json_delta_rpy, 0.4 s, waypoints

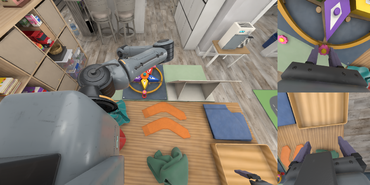R 628 -159 222, 14 2 -99, -2 -100 -2, 94. L 91 578 68, 0 0 -100, 29 -96 0, 35. Base. Head 86 63. Camera 165 63 782, 3 45 -89, 100 -7 0

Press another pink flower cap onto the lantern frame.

{"right": {"position": {"x": 0.0, "y": 0.6, "z": -0.1}}, "left": {"position": {"x": 1.9, "y": -1.4, "z": -3.5}, "rotation": {"roll": 0.1, "pitch": 0.0, "yaw": -0.2}, "grip": 0.27}}
